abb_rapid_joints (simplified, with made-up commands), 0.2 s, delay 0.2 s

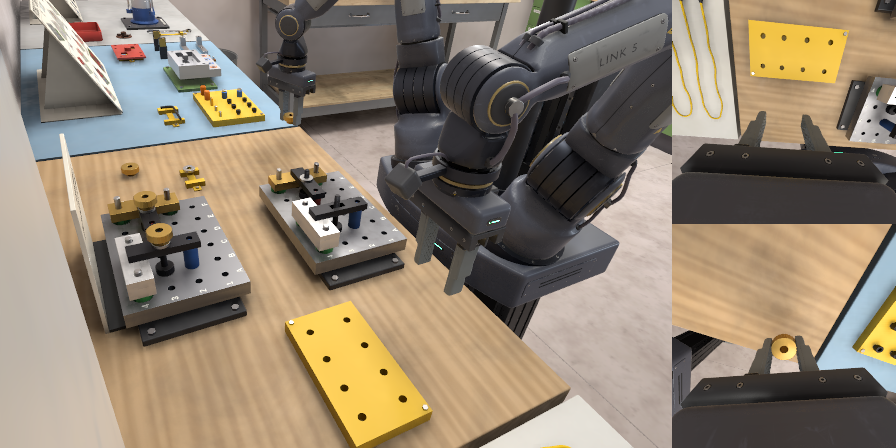R joints -28 10 -73 120 -7 43 -64, 278 -424 69, 0 0 -100, 43 -90 0, 32. L joints 15 7 16 106 -24 69 10, 388 279 173, 0 0 -100, 0 -100 0, 50. Torso joints 528. Base. Camera 733 600 540, -42 -70 -57, -88 46 8
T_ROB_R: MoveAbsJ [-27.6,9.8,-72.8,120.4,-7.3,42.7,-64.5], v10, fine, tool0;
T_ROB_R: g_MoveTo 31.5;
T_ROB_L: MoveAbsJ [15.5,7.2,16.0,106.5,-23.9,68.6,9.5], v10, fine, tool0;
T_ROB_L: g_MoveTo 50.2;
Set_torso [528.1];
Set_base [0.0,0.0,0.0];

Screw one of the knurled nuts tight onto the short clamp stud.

T_ROB_R: MoveAbsJ [-47.4,3.5,-67.3,125.0,-21.1,48.4,-60.1], v400, fine, tool0;
T_ROB_R: g_MoveTo 0.0;
T_ROB_L: MoveAbsJ [15.5,7.2,16.0,106.4,-23.9,68.5,9.5], v10, fine, tool0;
Set_base [0.2,-0.1,0.0];
